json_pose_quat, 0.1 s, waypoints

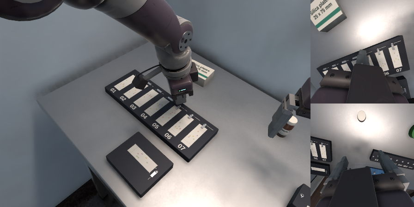R 500 -343 126, 0 0 -100, 0 -100 0, 94. L 589 -87 41, 22 -14 -97, -85 -52 -12, 0. Camera 184 -147 476, 63 20 -75, 34 -94 3
{"right": {"position": [0.500, -0.343, 0.126], "rotation": [0.000, -1.000, 0.000, 0.001], "gripper": 0.094}, "left": {"position": [0.589, -0.087, 0.041], "rotation": [0.004, 0.862, -0.490, 0.131], "gripper": 0.000}}

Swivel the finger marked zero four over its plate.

{"right": {"position": [0.501, -0.345, 0.126], "rotation": [0.000, -1.000, 0.001, 0.001]}, "left": {"position": [0.605, -0.076, 0.036], "rotation": [0.004, 0.861, -0.491, 0.131]}}
